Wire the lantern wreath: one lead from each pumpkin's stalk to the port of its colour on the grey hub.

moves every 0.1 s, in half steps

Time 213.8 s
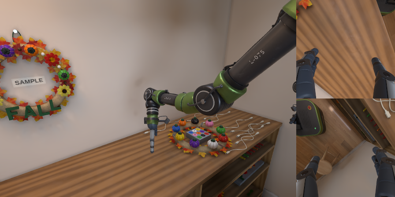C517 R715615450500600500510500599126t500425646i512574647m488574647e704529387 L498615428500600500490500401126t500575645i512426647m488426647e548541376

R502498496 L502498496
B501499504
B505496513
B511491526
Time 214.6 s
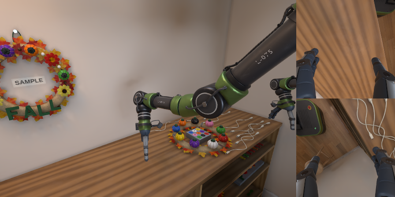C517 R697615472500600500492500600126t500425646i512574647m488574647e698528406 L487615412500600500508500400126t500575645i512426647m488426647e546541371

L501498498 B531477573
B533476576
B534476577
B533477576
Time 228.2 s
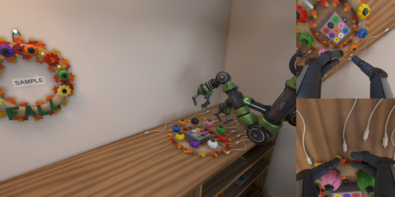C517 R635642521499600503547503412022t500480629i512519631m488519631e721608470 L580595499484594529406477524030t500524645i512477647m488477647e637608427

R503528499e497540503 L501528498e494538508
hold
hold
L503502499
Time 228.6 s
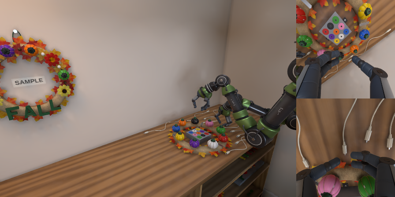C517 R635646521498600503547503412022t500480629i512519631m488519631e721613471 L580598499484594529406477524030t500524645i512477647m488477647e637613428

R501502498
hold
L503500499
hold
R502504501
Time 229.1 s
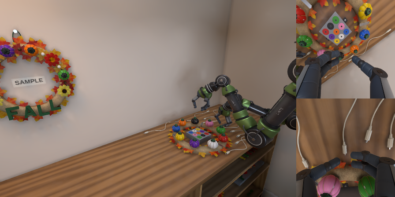C517 R635646521499600503547503412022t500480629i512519631m488519631e721613471 L580599499484594529406477524030t500524645i512477647m488477647e637613428

R499520502
R498540506
R498554506
R498556504
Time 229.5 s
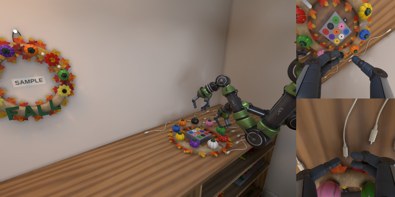C517 R635652522499600503547503412022t500480629i512519631m488519631e721613471 L580599499484594529406477524030t500524645i512477647m488477647e637613428

R499550502
R502540501
R503526499
hold
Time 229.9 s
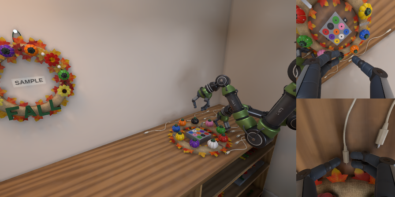C517 R634657522498600503547504412021t500480629i512519630m488519630e722614470 L580599499484594529406477524030t500524645i512477647m488477647e637613428

hold
hold
Ri500500501
Rt500504500i500495500m500495500
R503508499
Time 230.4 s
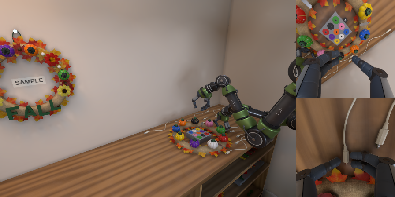C517 R634657522498600503547504412018t500482629i512517630m488517630e722614470 L580599499484594529406477524030t500524645i512477647m488477647e637613428

hold
Rt500504501i500496501m500496501
Ri500496501m500496501
Rt500504501i500496501m500496501
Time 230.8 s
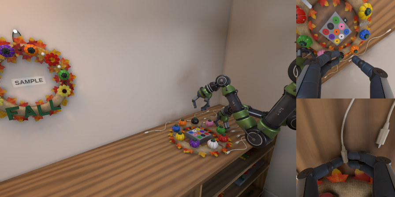C517 R634657523498600503547504412009t500486629i512512630m488512630e722614470 L580599499484594529406477524030t500524645i512477647m488477647e637613428

Rt500499501i500501500m500495500
Rm500495500
Rt500500501i500499500m500500499
Rt500504498i500495499m500498499
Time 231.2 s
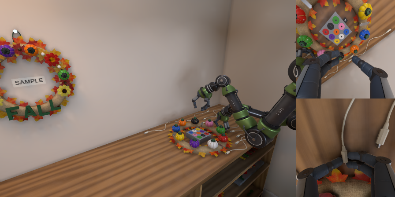C517 R634657522498600503547504412008t500486629i512513630m488509630e722614470 L580599499484594529406477524030t500524645i512477647m488477647e637613428

Rt500509496i500492497m500496497
Rt500511494i500491496m500493496
hold
Rt500508495
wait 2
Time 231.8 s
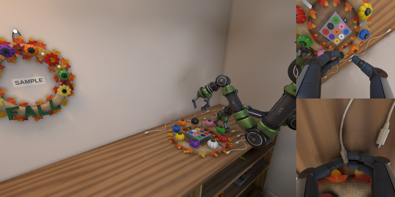C517 R634658522498600503547504412005t500488627i512511629m488509629e722614470 L580599499484594529406477524030t500524645i512477647m488477647e637613428

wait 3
R502478505497504501500 L512500507501504509500
R499450513493508501500 L522502514499508517500
R492428525487516501500 L534502523500512526500
R489420532480522502500 L541502526500514532500
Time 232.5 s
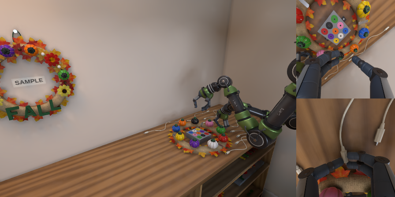C517 R634652524498600500543501410005t500488627i512511630m488509629e720613472 L582599501479593530408471527030t500524645i512477647m488477647e639614426

R486426538473528502500 L546504530500516537500
R485434541469530502500 L549506533499516539500
R484442543467532501500 L550508536501518539500
R484448543465534501500 L551508539500518541500
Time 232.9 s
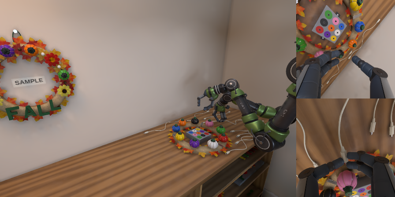C517 R632643529496599487531489405004t500488627i512511630m488508629e711608480 L588600506465588531417455534030t500524645i512477647m488477647e646616421

R486452544465536501500 L551510539500518541500
R486454544464536502500 L551508539500518541500
R487456542466536503500 L553508539502520542500
R487458542466536503500 L553508539500520541500
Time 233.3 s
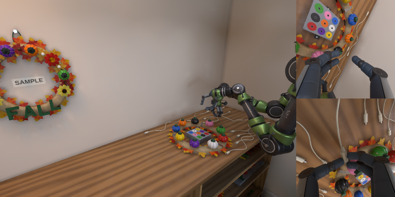C517 R629636536491595470513471405004t500488627i512511630m488508629e703601490 L595601512450579535432439541030t500524645i512477647m488477647e650617415

R487460542467536501500 L553508539499520543500
R485462541465534501500 L552510541499520543500
R485464541464534502500t500507497i500492495 L551510543501520544500
R488466540466536503500 L551512543502520542500
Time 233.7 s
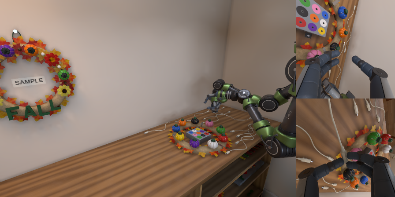C517 R626629543482587453493451413004t500488627i512511630m488508629e699594500 L603602520435564541456424548030t500524645i512477647m488477647e652617410

R488468540466536503500 L553512544500520541500
R488468538466536503500 L553512546500518541500
R488468540466536503500 L553512546500518541500
R486470538466536503500 L551514549500520541500
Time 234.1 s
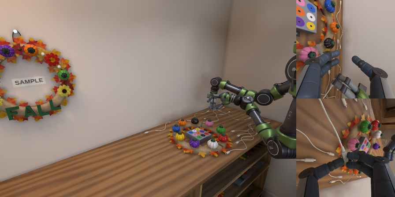C517 R623624549471576442478436426004t500488627i512510630m488508629e696586508 L611604527427548548479417552030t500524645i512477647m488477647e653618409

R488472538467536501500 L550514551500520541500
R487472536467534501500 L551516554500520541500
R487472536467534501500 L552518558500520541500
R488474534466534503500 L549520564499518539500
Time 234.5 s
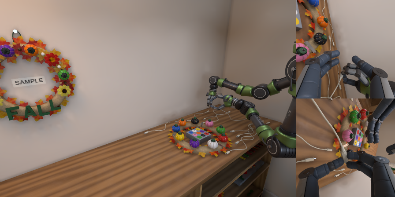C517 R620620555459565436466424444004t500488627i512510630m488508629e695578516 L619606536423531556504415553030t500524645i512477647m488477647e653617411

R491476533469532502500 L541522573500516532500
R492480529471528501500 L533524577500512526500
R493484521480520500500 L521518559
hold
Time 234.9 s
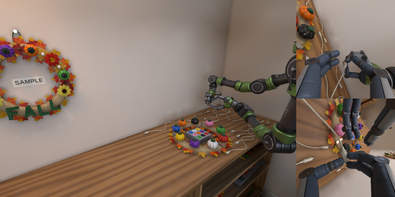C517 R618616560448554434460416463004t500488627i512510630m488508629e695570523 L624609548423520561520417552030t500524645i512477647m488477647e654616418

L504504510
hold
hold
hold
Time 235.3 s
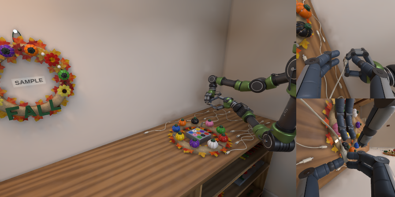C517 R618616560447553434459416466004t500488627i512510630m488508629e695569523 L625610549423519562522417552030t500524645i512477647m488477647e655616420

hold
hold
R502498494t500507497i500491494m500494497 L499498497
L498498499
hold
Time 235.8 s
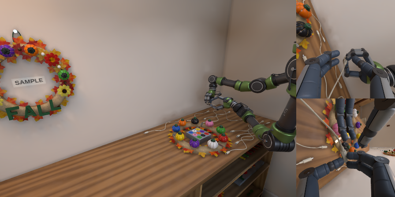C517 R618616560447553434459416466004t500488628i512510630m488508630e695569523 L624610549423519562522417552030t500524645i512477647m488477647e655616420

hold
hold
hold
L512518522501494503500i500501500m500501500
L521534543501488507500t500490497i500508498m500508498
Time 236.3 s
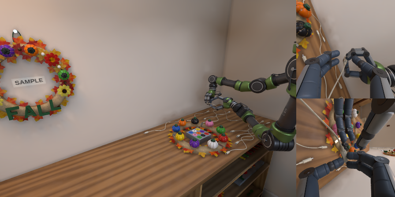C517 R618616560447553434459416465004t500488628i512510630m488508630e695570523 L625611551423518561521417552029t500524645i512478646m488478646e655616421

L521534548501488507500t500497500i500503500m500503500
R503498499 L513522536502492505500t500491497i500508498m500508498
L506510518501496503500t500479491i500517494m500517494
Lt500497500i500503500m500503500
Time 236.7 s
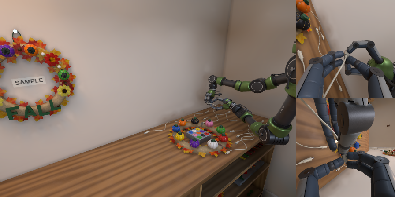C517 R618616560447553434459416466004t500488628i512510630m488508630e695570523 L627615557419515557521418553008t500512642i512487644m488487644e657613430

Lt500508504i500494503m500494503
L501498498t500516507i500489504
Lt500509503i500493502
Lt500502500
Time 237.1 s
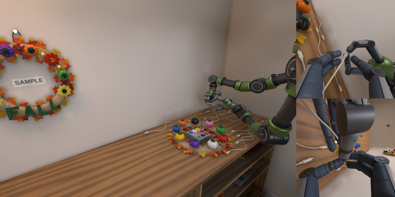C517 R618616560447553434459416466004t500488628i512510630m488508630e695570523 L627615557419515557521418553023t500521646i512481647m488482647e657613430

Li500499500m500499500
Lt500495500i500505500m500505500
L501498498m500506500
Lt500495500i500506500m500506500
L502498501502498501500t500495500i500506500m500506500
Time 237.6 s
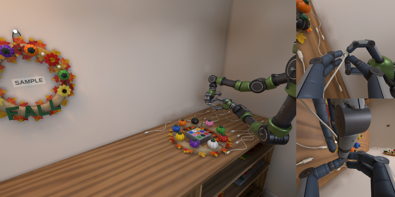C517 R618616560447553434459416466004t500488628i512510630m488508630e695570523 L627615557419515557521418553013t500516646i512485647m488486647e657613430

Lt500495500i500506500m500506500
Lt500495500i500506500m500506500
L501498498500500500500t500495500i500501499m500506499
Lt500495500i500500499
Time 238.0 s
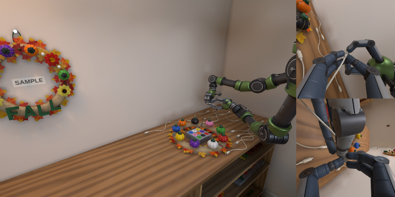C517 R618616560447553434459416466004t500488628i512510630m488508630e695569523 L627615557419515556521417552002t500510646i512489647m488493647e657613431

Li500503499m500501500
Lt500495497i500508498m500504498
R502498496 Lt500495497m500505498
Li500508498
hold
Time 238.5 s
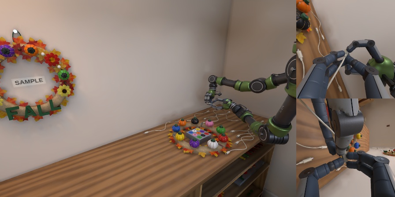C517 R618616560447553434459416466004t500488628i512510630m488508630e695570523 L627615557419515556521418552000t500507645i512490647m488497645e657613431

hold
L499498497
hold
hold
L499498497
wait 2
L499496497499502502500t500498499i500505498m500501500
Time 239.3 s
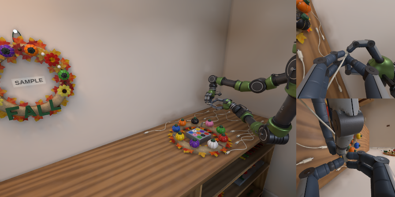C517 R618616560447553434459416466004t500488628i512510630m488508630e695570523 L627615557419515556521418552000t500507645i512490647m488497645e657613431

Lt500504500i500500499m500494501
Lt500510501i500494499m500487501
Lt500511501i500492500m500485501
L499498497500500500500t500509501i500491500
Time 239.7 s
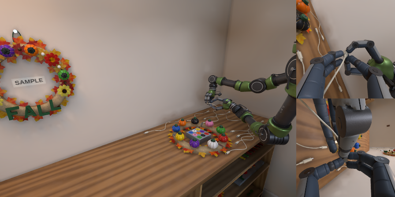C517 R618616560447553434459416466004t500488628i512510630m488508630e695570523 L627615557419515557522418553014t500517645i512485647m488485647e657613430

L499498497t500504500i500495500
Li500498500m500498500
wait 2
L502498496t500495500i500505500m500505500
L502498496501500498500
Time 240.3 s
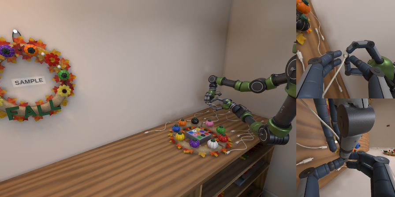C517 R618616560447553434459416466004t500488628i512510630m488508630e695570523 L627615557419515557522418553016t500517645i512483647m488484647e657613430

Lt500495500i500506500m500505500
Lt500495500i500506500m500506500
Rt500506497i500492495m500493495 Lt500495500i500506500m500505500
Lt500495500i500506500m500506500
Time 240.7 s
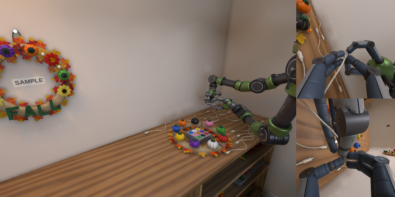C517 R618616560447553434459416466004t500488628i512510630m488508630e695570523 L627615557419515557521418553004t500511645i512490647m488490647e657613430

Lt500495500i500503500m500506500
Lt500496498i500505498m500503498
Lt500495497i500506497m500503498
Lt500494497i500508497m500504498
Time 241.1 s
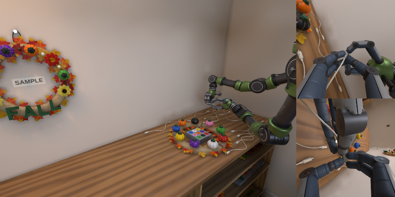C517 R618616560447553434459416466004t500488628i512510630m488508630e695570523 L627615557419515557521418553000t500508644i512491647m488495645e657613430

Lt500495499
hold
Lt500495498
Lt500494497
hold
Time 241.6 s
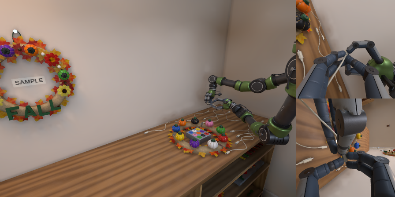C517 R618616560447553434459416466004t500488628i512510630m488508630e695570523 L627615557419515557521418553000t500507645i512491647m488497645e657613430

Lt500493497i500509497m500503499
hold
Lt500491496i500510496m500504498
hold
L500498500t500490495i500511495m500505498
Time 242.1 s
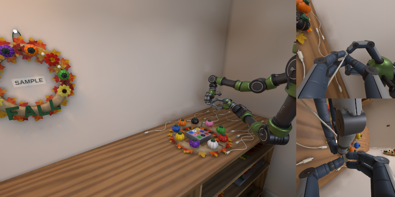C517 R618616560447553434459416466004t500488628i512510630m488508630e695570523 L627615557419515557521418553000t500506644i512491647m488498645e657613430

hold
Lt500489494i500513494m500506497
hold
Lt500487494i500514494m500507497
hold
Lt500486493i500515493m500507496
